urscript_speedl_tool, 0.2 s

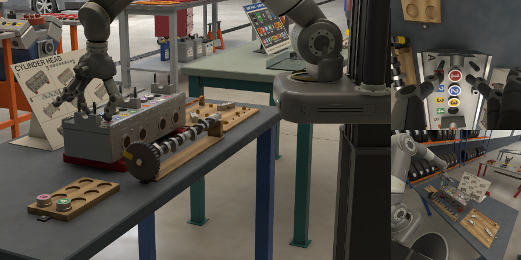R -291 451 1708, -7 100 2, -89 -7 46, 49, tips 0 -40 176, 30 121 161, 0 33 178, -30 123 159. Base. Camera 614, 0 29 96, 100 1 0

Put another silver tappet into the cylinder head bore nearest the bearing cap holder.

speedl(in_tool([0.012, 0.006, -0.120, 0.00, 0.00, 0.00]), a=5)
rq_move(178)
set_thumb([0.000, 0.011, 0.000])
set_index([0.000, -0.007, 0.008])
set_middle([0.000, 0.000, 0.000])
set_ring([0.000, 0.002, -0.005])
set_base([0.000, 0.000, 0.00])
